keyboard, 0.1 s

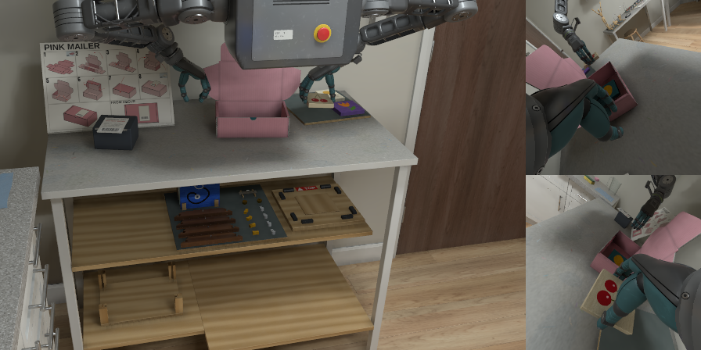R 218 722 1920, 0 100 0, -99 0 -14, 84, tips 15 -4 125, 21 95 125, 4 95 126, -12 95 122. L -202 708 1849, 0 100 1, -99 0 -11, 32, tips 15 -23 124, 21 -71 125, 4 -70 125, -13 -71 122. Base. Camera 1732, 2 47 88, 100 -4 0

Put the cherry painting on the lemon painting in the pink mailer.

R> a22 r1 s3 e1 x15
